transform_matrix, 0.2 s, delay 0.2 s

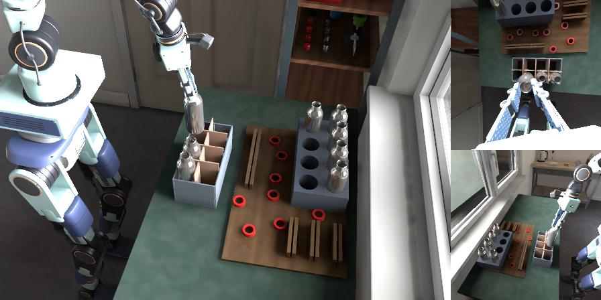R 398 55 320, 16 15 -97, 31 -95 -10, 28. Base. Camera 669 -811 1101, -13 65 -75, 98 21 1
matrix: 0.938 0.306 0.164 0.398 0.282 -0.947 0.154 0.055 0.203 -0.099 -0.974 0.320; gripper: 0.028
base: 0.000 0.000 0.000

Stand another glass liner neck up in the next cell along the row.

matrix: 0.938 0.306 0.164 0.398 0.282 -0.947 0.155 0.056 0.203 -0.099 -0.974 0.297; gripper: 0.018
